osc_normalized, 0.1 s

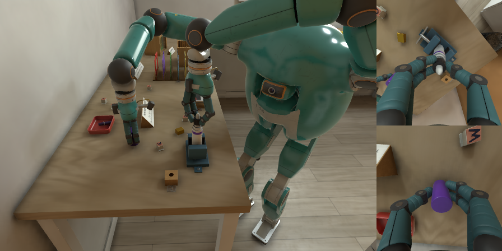R 588 -264 30, 0 0 -100, 49 87 0, 22, tips 0 -19 145, 12 19 146, -12 21 147. L 470 -73 142, 0 0 -100, 7 100 0, 14, tips 0 18 145, 12 -13 146, -12 -14 146. Base. Camera 867 296 501, -57 -59 -58, -72 69 0

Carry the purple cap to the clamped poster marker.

[0.000, -0.001, 0.067, 0.000, 0.000, 0.000, 0.89, 0.000, 0.000, 0.000, 0.000, 0.000, 0.000, 0.000, 0.000, 0.000, 0.000, 0.003, -0.006, 0.000, 0.000, -0.076, 0.99, 0.000, 0.000, 0.000, 0.000, 0.000, 0.000, 0.000, 0.000, 0.000, 0.000, 0.000, 0.000]
